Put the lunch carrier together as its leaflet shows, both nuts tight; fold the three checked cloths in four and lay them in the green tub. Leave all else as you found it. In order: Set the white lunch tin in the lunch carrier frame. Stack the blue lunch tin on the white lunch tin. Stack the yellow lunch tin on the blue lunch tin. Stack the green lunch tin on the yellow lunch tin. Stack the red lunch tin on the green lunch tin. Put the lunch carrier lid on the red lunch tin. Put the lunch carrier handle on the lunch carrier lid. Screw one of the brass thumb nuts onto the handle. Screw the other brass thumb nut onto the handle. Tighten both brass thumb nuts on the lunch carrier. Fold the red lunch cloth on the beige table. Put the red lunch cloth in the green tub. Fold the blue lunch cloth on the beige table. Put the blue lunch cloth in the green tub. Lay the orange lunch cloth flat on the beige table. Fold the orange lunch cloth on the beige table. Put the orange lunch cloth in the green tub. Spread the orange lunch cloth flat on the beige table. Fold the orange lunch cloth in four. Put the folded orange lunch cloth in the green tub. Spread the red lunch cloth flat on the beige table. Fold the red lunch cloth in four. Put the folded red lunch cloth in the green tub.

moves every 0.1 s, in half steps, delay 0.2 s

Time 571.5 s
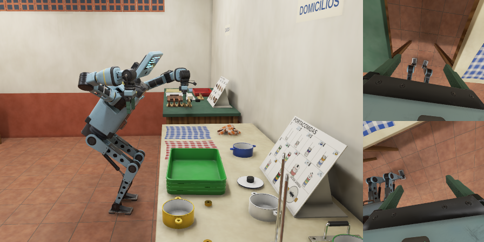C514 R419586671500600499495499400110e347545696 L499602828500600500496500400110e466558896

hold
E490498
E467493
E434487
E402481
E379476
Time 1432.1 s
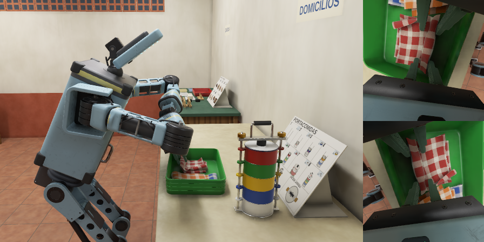C514 R500623564533592521594467499025e495565478 L498625585533592479406534501025e480545669

R498460498501500510500 L497460508499500510500
R502456496499500510500 L501456508501500510500
R507450495499500508500 L507450513501500510500
R511448495501500508500e501462492 L510446517501500510500
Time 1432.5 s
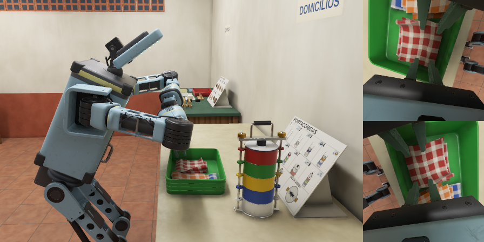C514 R498615564526594521597474499025e496561477 L497616586526594479404526501025e478539670

R513444495499500510500 L512442519499500510500e482466520
R513442493499500510500e500476500 L514442519499500508500e480466516
R513448493501500508500e497476492 L512450517501500508500
R511462495501500506500 L509462513501500508500
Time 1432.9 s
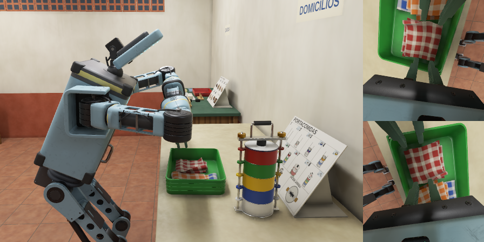C514 R500603563519596520598481499025e496553475 L498605589518596479402519501025e475532674

R508470497500500504500 L507470507
R502486498 L503484506500500502500
R502492500
hold
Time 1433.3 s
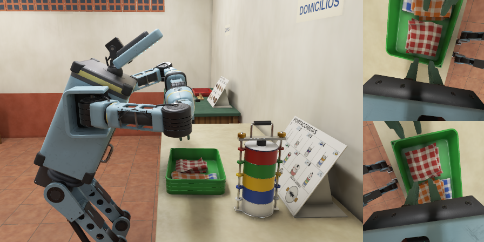C514 R503594562514597521599486499025e495548474 L501595592514597479401514501025e472528677

hold
R506508503 L501498506
R512518505500500502500 L501494516500500500540
R521532512500500504500 L501486532500500500540
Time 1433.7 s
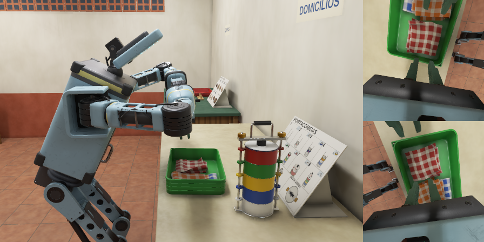C514 R503593562514597521599486499025e496549475 L501595593513597479401514501025e471528677

R533544517499500506500 L502482546500500500540
R542556522501500506500 L501478558500500500540
R546564524501500506500 L502474566500500500540
R544566524499500506500 L501472570500500500532e449498549
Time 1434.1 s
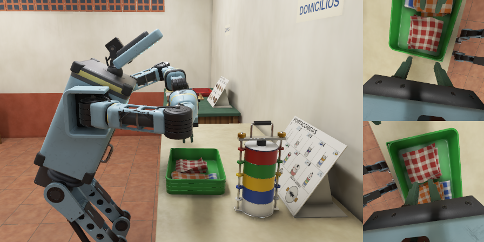C514 R509601565511597520599489499025e497554478 L501592601513597479401514501071e465528685

R542562522500500504500 L501472570e450494542
R535560517502500504500 L501472570e452504540
R525556512 L502472568e452506538
R515552507 L500476560
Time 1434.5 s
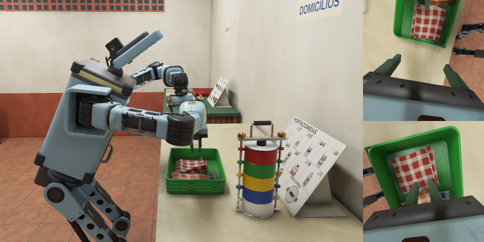C514 R518615570506598520600494499025e498562484 L501585616513597479401514501110e454528695

R510548503 L501480550
R506540497 L501486534
R505530492 L500492522
R501520486 L501496510
